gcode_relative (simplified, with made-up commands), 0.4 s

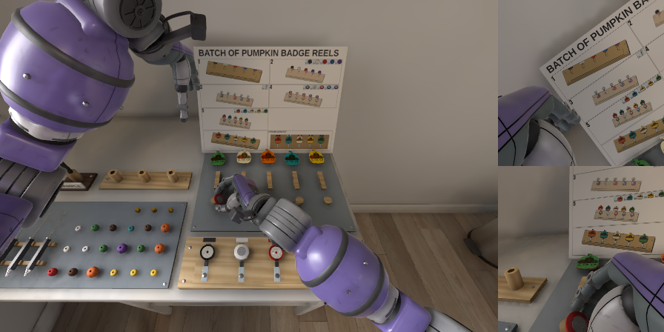R 450 74 17, 10 67 -73, 99 -5 10, 27, tips 15 26 124, 24 67 125, 7 69 126, -10 40 65. L 563 125 236, -1 0 -100, -100 0 1, 96, tips 15 12 123, 21 -106 124, 4 -106 125, -13 -107 122. Base. Head 0 50. Camera 177 0 476, 64 0 -77, 0 -100 0

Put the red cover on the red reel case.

T1 G91 G1 X-8.4 Y-8.1 Z26.9 A0.0 B0.0 C0.0 S11.8
T1 M100 (ring) 0.0 1.0 -2.2
